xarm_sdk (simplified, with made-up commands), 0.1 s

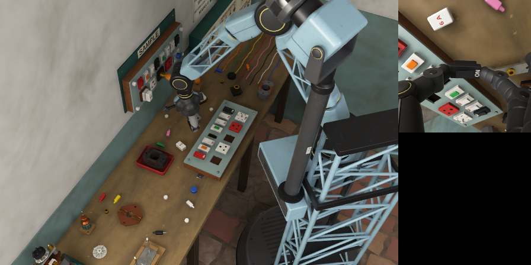R 419 430 896, 1 -13 -99, 100 6 0, 41, tips 0 -33 175, 30 98 174, 0 32 178, -30 106 172. Camera -799 734 2347, 61 -17 -77, -26 -97 1
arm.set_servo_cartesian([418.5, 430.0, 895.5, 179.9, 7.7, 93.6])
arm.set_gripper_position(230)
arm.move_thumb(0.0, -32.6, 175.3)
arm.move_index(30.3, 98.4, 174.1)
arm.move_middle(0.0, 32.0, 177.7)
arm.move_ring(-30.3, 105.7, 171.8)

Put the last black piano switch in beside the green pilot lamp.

arm.set_servo_cartesian([412.8, 418.3, 894.4, 179.9, 7.7, 75.1])
arm.set_gripper_position(150)
arm.move_thumb(0.0, -9.6, 167.8)
arm.move_index(30.3, 94.7, 175.7)
arm.move_middle(0.0, -4.8, 162.8)
arm.move_ring(-30.3, 108.5, 169.8)
